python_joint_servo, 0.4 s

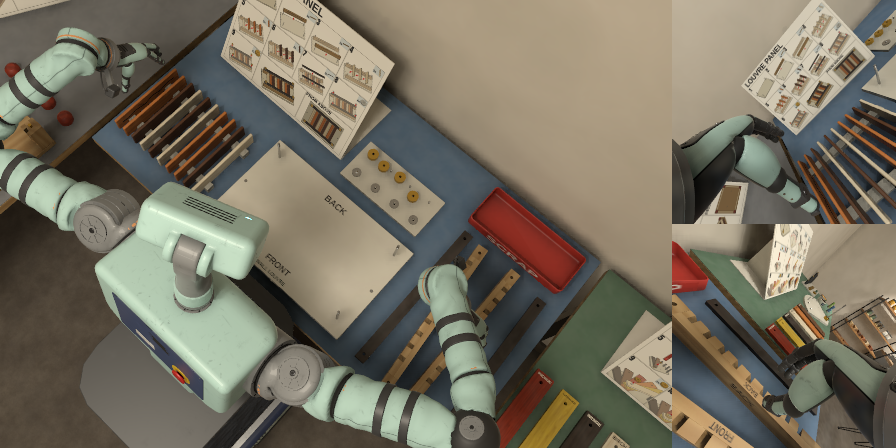R joints 113 96 -109 129 -147 120 -80, 405 -406 940, 0 1 -100, 4 -100 -1, 35, tips 13 16 104, 18 63 105, 3 63 105. L joints -38 78 77 127 124 -97 49, 329 454 1061, 0 0 -100, -100 0 0, 81, tips 13 10 103, 18 -89 104, 3 -90 105. Torso joints 191. Base. Camera 5 -306 2305, 27 18 -95, 67 -74 5
right.servo_j([1.972, 1.667, -1.911, 2.243, -2.559, 2.102, -1.403])
right.gripper.move(0.035)
right.move_thumb(0.013, 0.016, 0.104)
right.move_index(0.018, 0.063, 0.105)
right.move_middle(0.003, 0.063, 0.105)
left.servo_j([-0.658, 1.361, 1.346, 2.210, 2.162, -1.700, 0.856])
left.gripper.move(0.081)
left.move_thumb(0.013, 0.010, 0.103)
left.move_index(0.018, -0.089, 0.104)
left.move_middle(0.003, -0.090, 0.105)
torso.move(0.191)
base.move(0.000, 0.000, 0.000)

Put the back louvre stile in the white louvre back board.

right.servo_j([1.855, 1.636, -1.922, 2.201, -2.573, 1.999, -1.283])
right.move_thumb(0.013, 0.015, 0.104)
right.move_middle(0.004, 0.064, 0.105)
left.servo_j([-0.659, 1.360, 1.347, 2.211, 2.162, -1.701, 0.857])
